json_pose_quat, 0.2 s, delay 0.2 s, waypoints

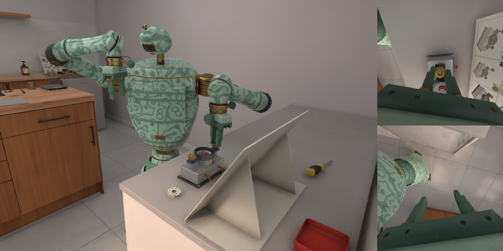R 386 -131 249, -1 0 -100, 99 -17 -1, 65. L 499 287 107, 0 -1 -100, 82 58 -1, 24. Base. Camera 1313 250 447, -94 -8 -32, -9 100 2
{"right": {"position": [0.386, -0.131, 0.249], "rotation": [0.002, -0.763, -0.646, 0.004], "gripper": 0.065}, "left": {"position": [0.499, 0.287, 0.107], "rotation": [0.000, 0.459, 0.888, -0.006], "gripper": 0.024}, "base": [0.000, 0.000, 0.000]}

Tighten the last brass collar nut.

{"right": {"rotation": [0.002, -0.762, -0.647, 0.002]}, "left": {"position": [0.499, 0.288, 0.106], "rotation": [0.003, 0.538, 0.843, -0.004], "gripper": 0.000}}
